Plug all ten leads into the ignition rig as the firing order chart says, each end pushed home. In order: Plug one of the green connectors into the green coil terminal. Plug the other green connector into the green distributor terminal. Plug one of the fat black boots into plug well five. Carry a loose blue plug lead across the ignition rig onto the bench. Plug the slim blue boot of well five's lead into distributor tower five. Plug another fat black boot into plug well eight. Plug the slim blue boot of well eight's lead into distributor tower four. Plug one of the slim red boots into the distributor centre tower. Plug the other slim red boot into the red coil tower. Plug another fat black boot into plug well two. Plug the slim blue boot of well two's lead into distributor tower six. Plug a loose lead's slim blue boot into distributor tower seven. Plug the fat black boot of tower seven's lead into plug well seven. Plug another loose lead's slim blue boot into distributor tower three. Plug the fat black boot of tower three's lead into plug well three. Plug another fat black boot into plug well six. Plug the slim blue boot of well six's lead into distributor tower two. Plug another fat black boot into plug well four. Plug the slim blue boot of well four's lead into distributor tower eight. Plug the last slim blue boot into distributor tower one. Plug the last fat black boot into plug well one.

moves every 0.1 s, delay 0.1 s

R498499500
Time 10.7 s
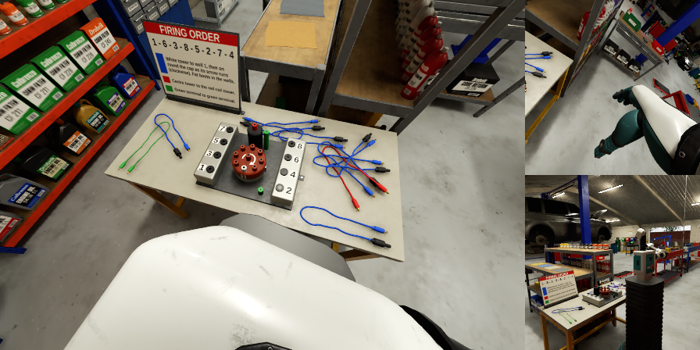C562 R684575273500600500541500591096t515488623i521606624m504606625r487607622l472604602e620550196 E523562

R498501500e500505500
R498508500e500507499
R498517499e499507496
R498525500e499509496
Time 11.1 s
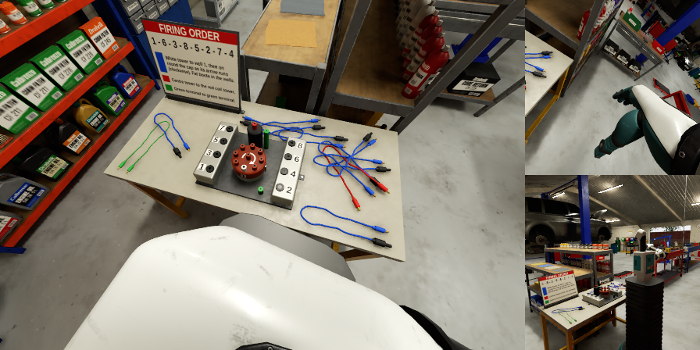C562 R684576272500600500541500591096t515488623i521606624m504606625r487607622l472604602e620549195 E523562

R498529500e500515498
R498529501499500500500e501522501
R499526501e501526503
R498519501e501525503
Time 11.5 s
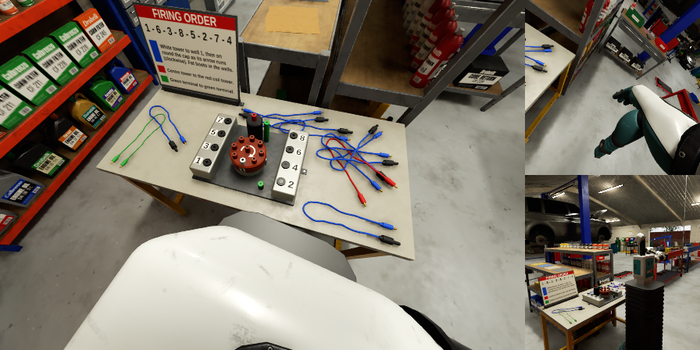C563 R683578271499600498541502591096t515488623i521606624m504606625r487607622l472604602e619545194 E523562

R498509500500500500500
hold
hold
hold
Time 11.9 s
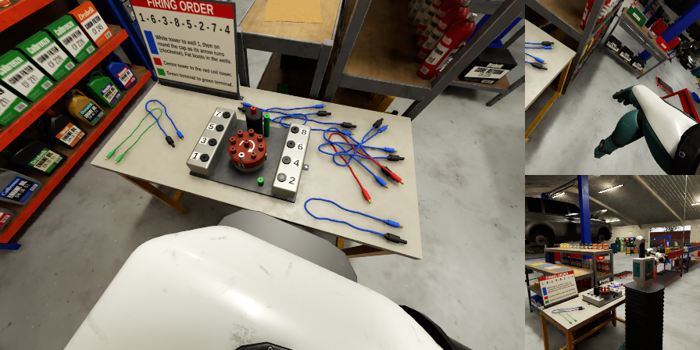C563 R683576271499600498541502591096t515488623i521606624m504606625r487607622l472604602e619544193 E523562

hold
hold
E494498
E473490
E441478
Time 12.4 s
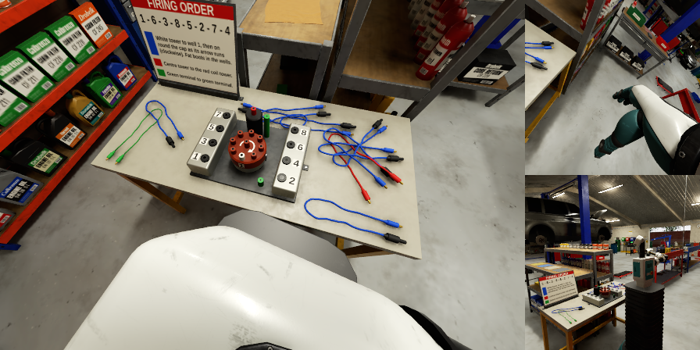C563 R682576273499600498540502592096t515488623i521606624m504606625r487607622l472604602e620545195 E523562

E407465
E380454
E366449
E367450
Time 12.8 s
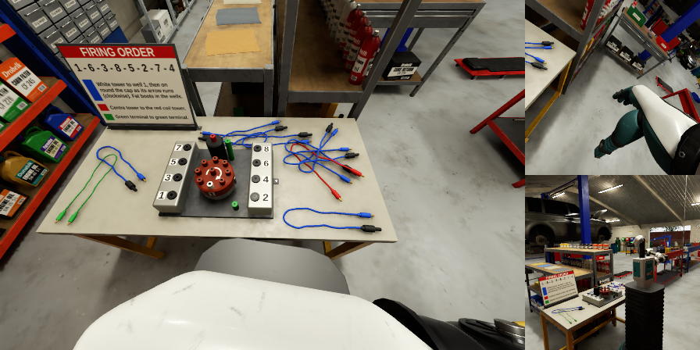C555 R654579338500600498502502600096t515488623i521606624m504606625r487607622l472604602e626547241 E500553

E384456
E413468
hold
hold
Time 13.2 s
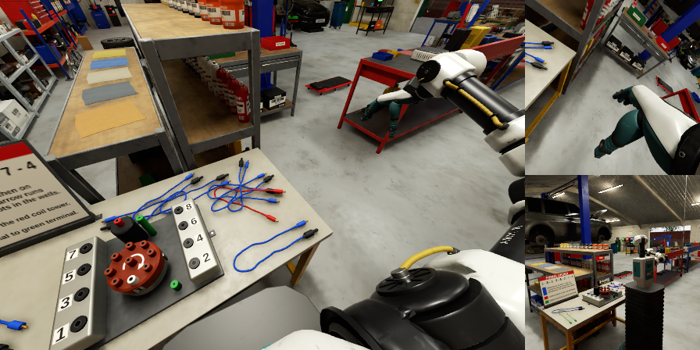C544 R589582395501600498456502590096t515488623i521606624m504606625r487607622l472604602e608550296 E473543

hold
hold
hold
hold
hold
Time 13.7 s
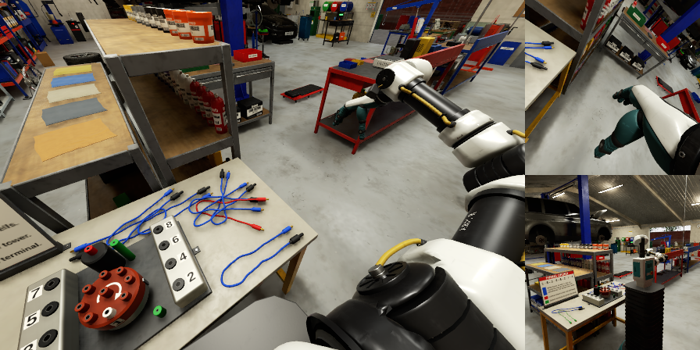C543 R581582399501600498451502587096t515488623i521606624m504606625r487607622l472604602e605550301 E470542

hold
Ri499500500m500490500r500497501
Ri497500500m500466493r500476499l501488505
Ri495500500m501445471r501442481l504457504
Ri495500500m502450457r502440455l507437481
Rm502472461r503461449l506449456
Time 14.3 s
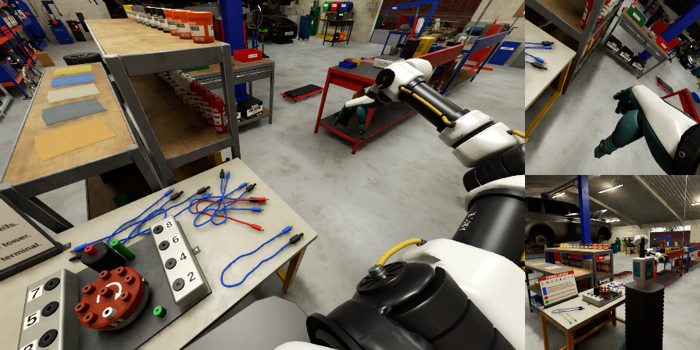C543 R581582399501600498451502587075t515488623i517605624m505552599r488551604l476562606e605550301 E470542

Rm501492479r502489464l503477457
Rm501497492l500498474
Rm500500495r500500495l500501494
Rm500500496l501500498
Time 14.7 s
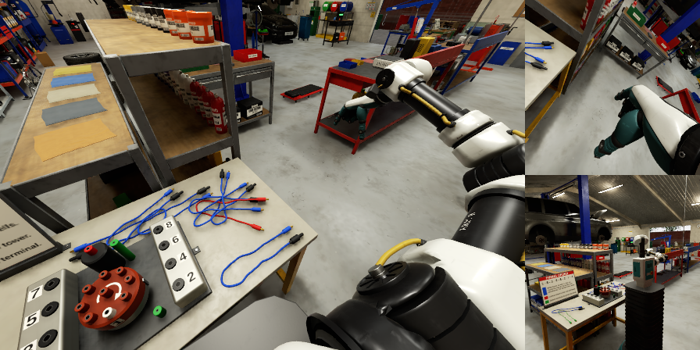C543 R581582399501600498451502587071t515488623i515605624m506543577r490540568l478539562e605550301 E470542

Rl501500498
Rr500500499
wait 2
R498499497
R494502496499500501500e498509503
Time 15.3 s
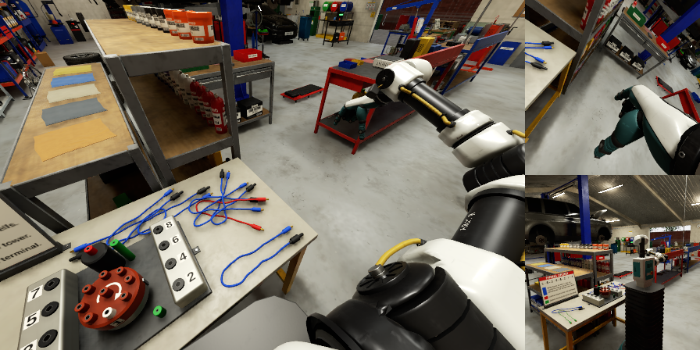C543 R581582399501600498451502587072t515488623i515605624m506544575r490540566l479539560e605550301 E470542

R488506495498499501500e497518505
R481509494497497502500e495527507
R474508493497496502500
R467509492496496503500
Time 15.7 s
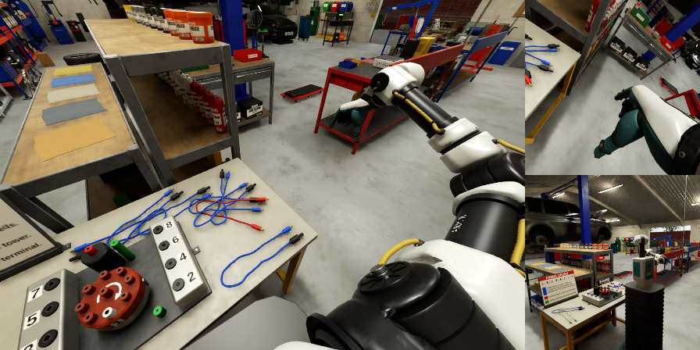C543 R574586397498600495449504586072t515488623i515605624m506544575r490540566l479539560e603559304 E470542

R462506493496496503500
R459501494497496502500
R459497494498496502500
R462494494499496501500
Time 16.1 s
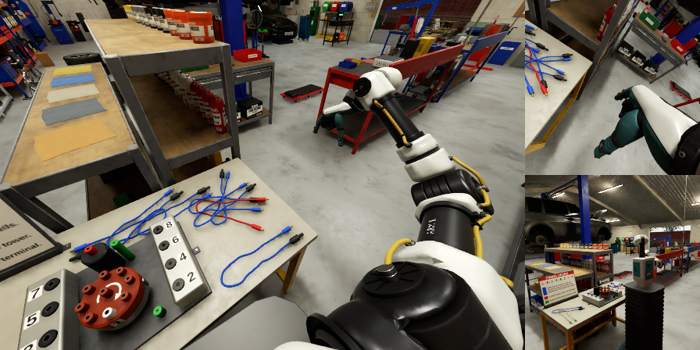C543 R558587395495599490444505583072t515488623i515605624m506544575r490540566l479539560e594574311 E470542

R468492494500497501500
R476492496500498501500
R486494497
R494496498500499500500
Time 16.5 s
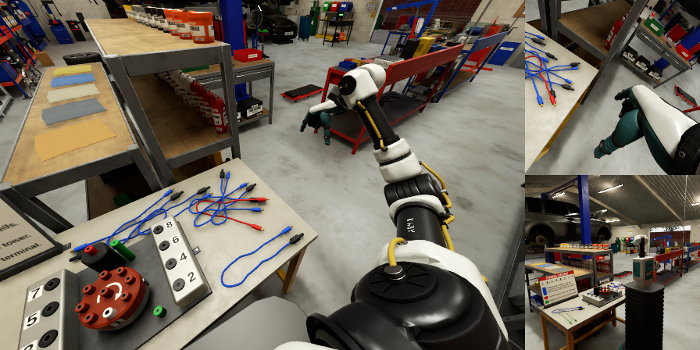C543 R548585394494599490441505581072t515488623i515605624m506544575r490540566l479539560e586579316 E470542

hold
hold
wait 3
R499498498
R498497497
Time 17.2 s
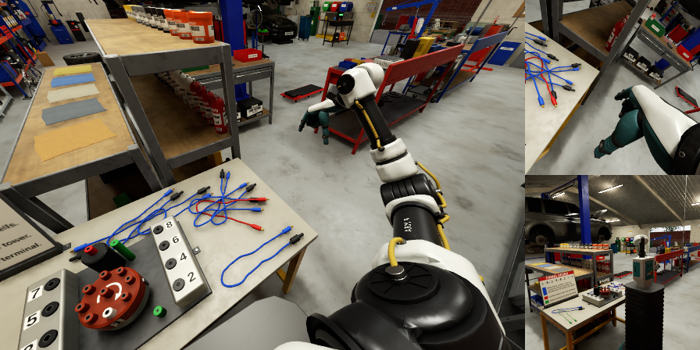C543 R548585393494599490441505580072t515488623i515605624m506544575r490540566l479539560e586580316 E470542

hold
R499497498
hold
hold
hold
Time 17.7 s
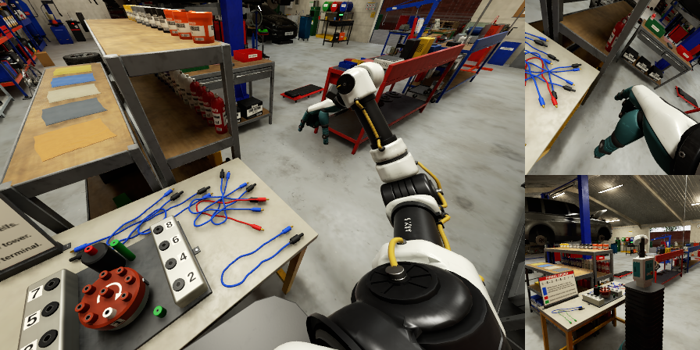C543 R548584393494599490441505580072t515488623i515605624m506544575r490540566l479539560e586579316 E470542

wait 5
B500502503
B499506510
B498513519
B497520529
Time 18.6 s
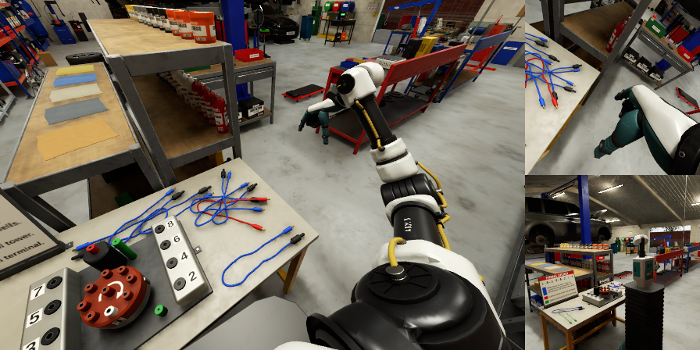C543 R547585393494599490441505580072t515488623i515605624m506544575r490540566l479539560e583579316 E470542

B496525538
B495531547
B494537555
B493541562
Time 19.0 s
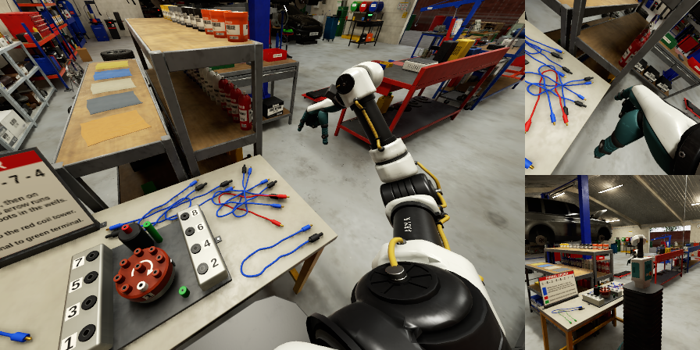C543 R547584393494599490441505580072t515488623i515605624m506544575r490540566l479539560e582580316 E470542

B492545569
B491548574
B490551578
B490552580
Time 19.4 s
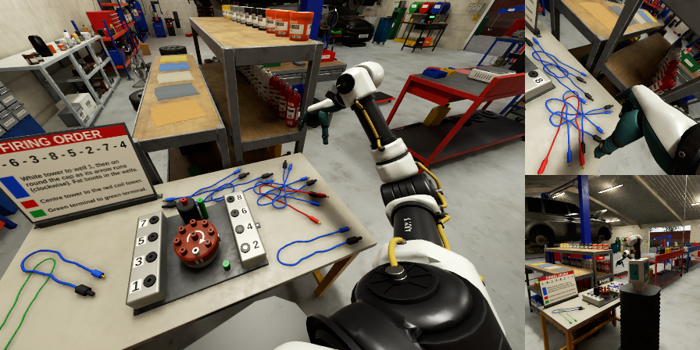C543 R548584393494599490441505580072t515488623i515605624m506544575r490540566l479539560e581579316 E470542

B489554582
B489553581
B490553582
B491551578
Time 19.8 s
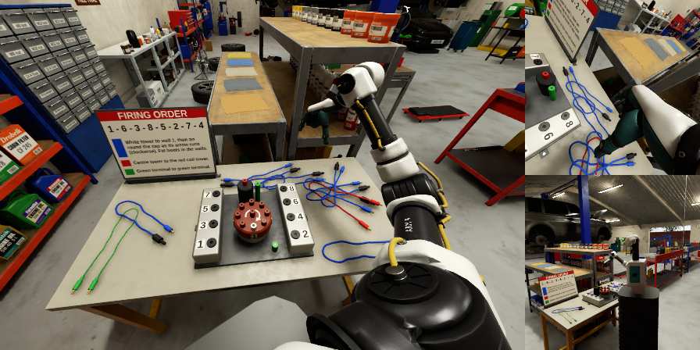C543 R548584393495599490441505580072t515488623i515605624m506544575r490540566l479539560e582579317 E470542

B491549576
B491545570
B492542565
B493538557
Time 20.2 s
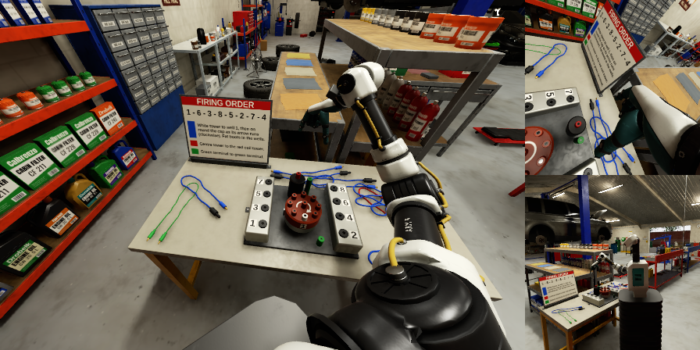C543 R548584393495599490441505580072t515488623i515605624m506544575r490540566l479539560e584579316 E470542

B494533550
B496528542
B497522533
B498515523
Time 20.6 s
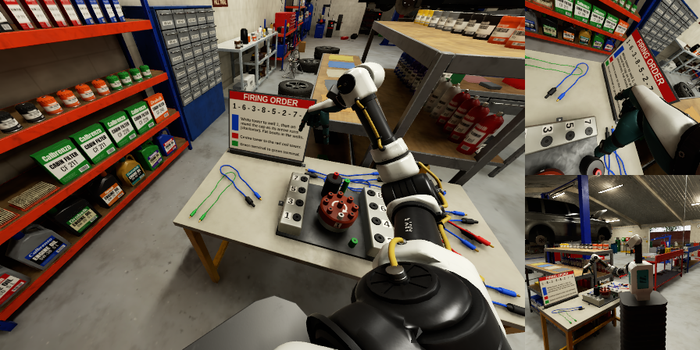C543 R549584393495599490441505580072t515488623i515605624m506544575r490540566l479539560e585579317 E470542

B499508513
hold
hold
hold
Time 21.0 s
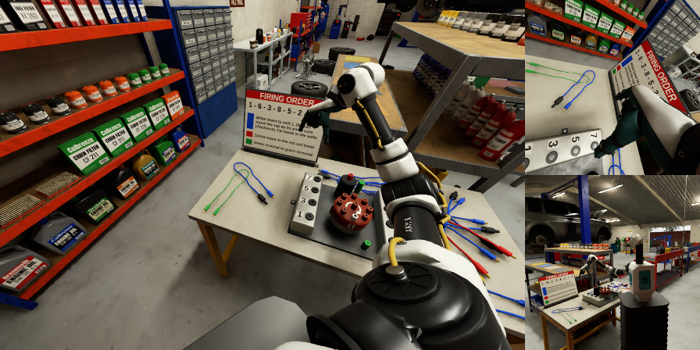C543 R549584394494599490441505580072t515488623i515605624m506544575r490540566l479539560e587579316 E470542

hold
hold
hold
hold
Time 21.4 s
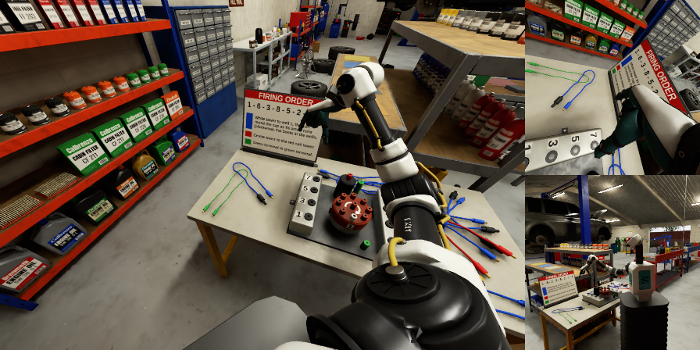C543 R548584393494599490441505580072t515488623i515605624m506544575r490540566l479539560e586579316 E470542

hold
hold
R500498499
hold
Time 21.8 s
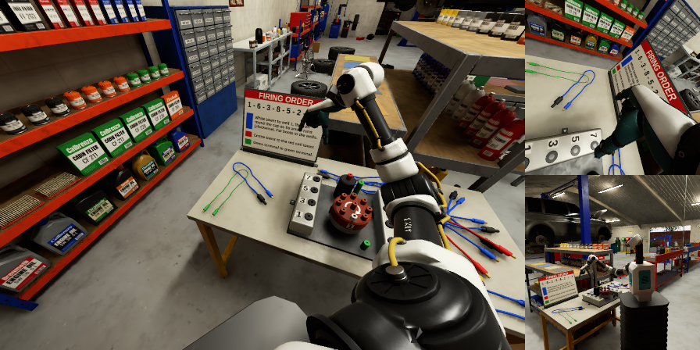C543 R548584393494599490441505580072t515488623i515605624m506544575r490540566l479539560e586579316 E470542

hold
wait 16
R489500497499499500500t500502501i500496501
R477503496498497501500t500512502i500483499
R463513494497496501500t500512501i500483497
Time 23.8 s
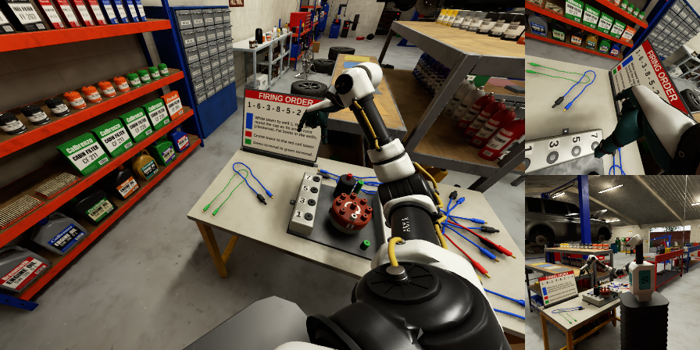C543 R544585393494599489439505579066t515490624i515599625m506544575r490540566l479539560e582582318 E470542

R456522493496495501500t500513501i500486493
R452527493496494502500i501487484
R451527493496494502500i501489487
R452527493496495502500t500500497i501490491
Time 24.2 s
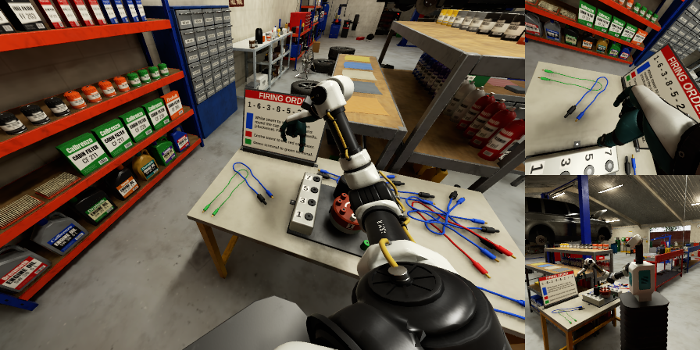C543 R526596391492598483433508574041t515504625i516577610m506544575r490540566l479539560e567593321 E470542

R452527493496495502500t500504493i501491497
R452527494496495502500t500510486i500494499
R452528494495494502500t501512484i501495500
R451528494495494502500t500510487i500497500
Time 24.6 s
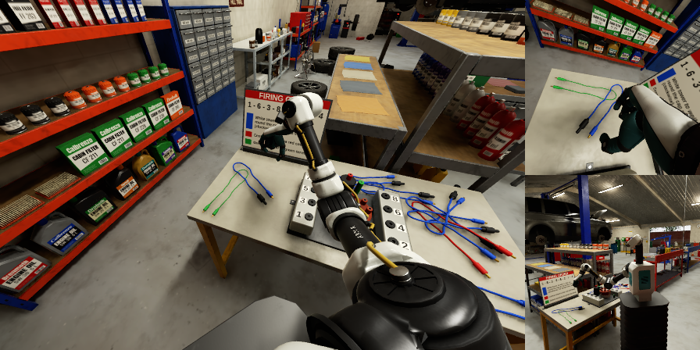C543 R506607389491597475428511568028t516514613i517569607m506544575r490540566l479539560e548602321 E470542

R452527493496494501500t501509493
R453528492497495501500t501509498
R453528491497495502500t501504500
R453529491497495502500t500502500
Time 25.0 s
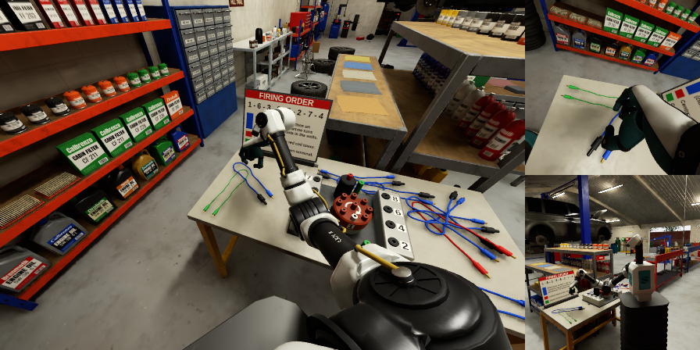C543 R487619386491595469422513562016t517524606i517567608m506544574r490540566l479539560e530606319 E470542

R453528491497495502500t500503500
R453527491497495502500t500500499i500498500
R452526491497496502500t500505498i501494498m500500498r500501498l500501498
R452526490497496502500t500502499i500498499m500500499r500501500l500501500
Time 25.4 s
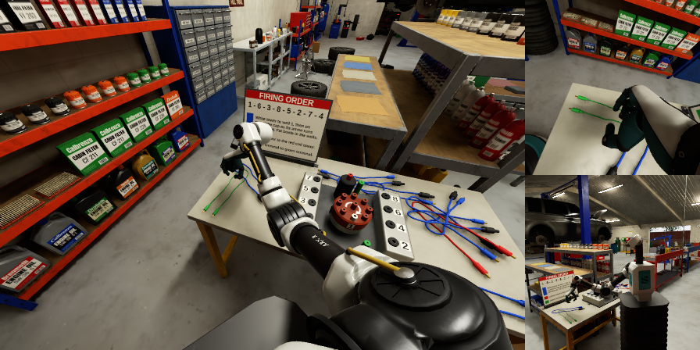C543 R468631383491593463418514555014t517525606i517565607m506544574r490540566l479539559e516605316 E470542

R453526489497496502500t501506499i501495498m500500498r500500498l500501498
R455529487497495502500t500499501i499503501m500500501r500500501l500500501
R460532487498496501500
R474530489
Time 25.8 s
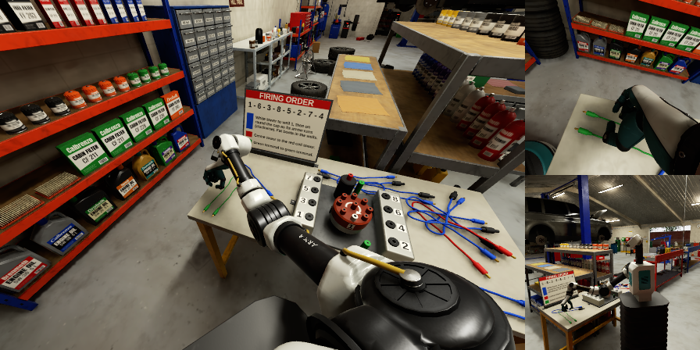C543 R450644379491590458414514549011t517528606i518565607m506543574r490540565l479539559e504600315 E470542

R487523492500499500500t500499501
R496513495
hold
hold
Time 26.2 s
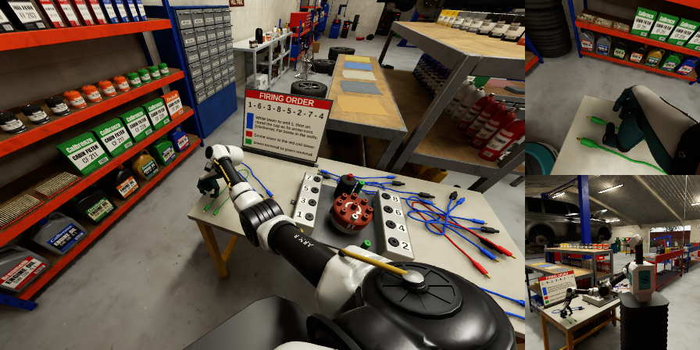C543 R446651377492590458414515548013t517527607i517567607m506543574r490541566l479539560e502600314 E470542

hold
R498503494503499504500
R497509490506499507500
R497514486506499508500
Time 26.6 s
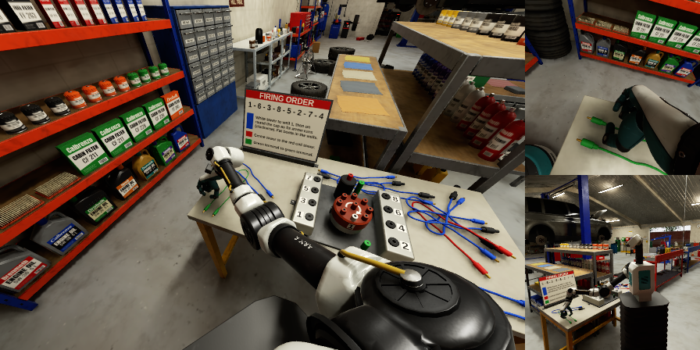C543 R446653376488591461413509548013t517527607i517567607m506543574r490541566l479539560e504604311 E470542

R496515486505499508500
R495517487503499505500
R495518489
R496515492
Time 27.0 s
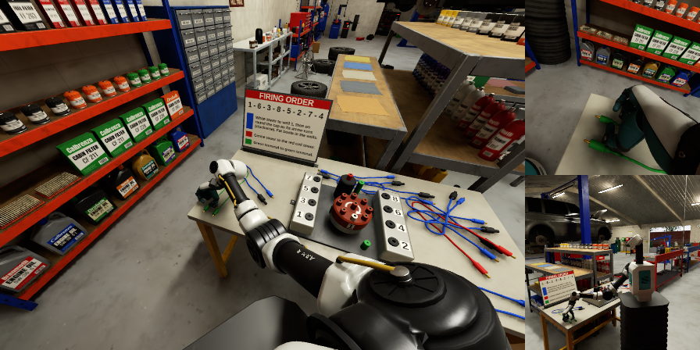C543 R443660371482592466412500547013t517527607i517567607m506543574r490541566l479539560e505611305 E470542

R498511495
R499505497
R500501498
R500501498
